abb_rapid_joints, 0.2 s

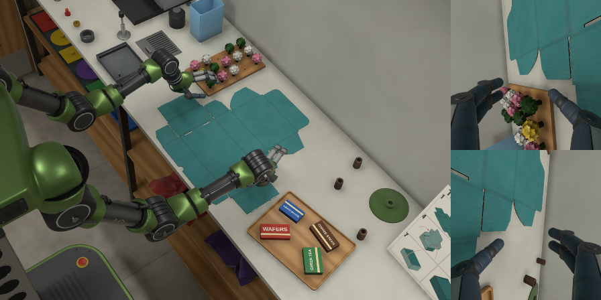R joints 5 30 69 9 -81 -25, 795 -217 71, 81 30 -50, 47 17 87, 72, tips 0 -45 146, 12 44 147, -12 44 147. L joints 2 31 69 7 -81 -22, 799 182 72, 81 -30 -50, -47 17 -87, 72, tips 0 45 146, 12 -44 147, -12 -44 147. Torso joints 590. Base. Camera -76 -942 1679, 38 44 -81, 80 -60 5
T_ROB_R: MoveAbsJ [5.1,30.1,69.4,8.6,-81.1,-24.9], vmax, fine, tool0;
T_ROB_R: g_MoveTo 72.0;
T_ROB_R: Set_thumb [0.0,-44.8,145.7];
T_ROB_R: Set_index [11.5,44.3,146.9];
T_ROB_R: Set_middle [-11.5,44.3,146.9];
T_ROB_L: MoveAbsJ [1.6,30.7,68.6,7.4,-80.6,-22.0], vmax, fine, tool0;
T_ROB_L: g_MoveTo 72.4;
T_ROB_L: Set_thumb [0.0,45.2,145.6];
T_ROB_L: Set_index [11.5,-44.3,146.9];
T_ROB_L: Set_middle [-11.5,-44.3,146.9];
Set_torso [590.2];
Set_base [0.0,0.0,0.0];

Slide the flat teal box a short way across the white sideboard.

T_ROB_R: MoveAbsJ [5.2,27.6,69.5,8.6,-78.7,-25.3], vmax, fine, tool0;
T_ROB_R: g_MoveTo 72.5;
T_ROB_R: Set_thumb [0.0,-45.9,146.0];
T_ROB_R: Set_index [11.5,44.6,147.0];
T_ROB_R: Set_middle [-11.5,44.6,147.0];
T_ROB_L: MoveAbsJ [1.7,28.2,68.5,7.5,-78.1,-22.4], vmax, fine, tool0;
T_ROB_L: Set_thumb [0.0,45.0,146.0];
T_ROB_L: Set_index [11.5,-44.7,147.0];
T_ROB_L: Set_middle [-11.5,-44.7,147.0];
Set_base [0.1,-0.2,0.0];
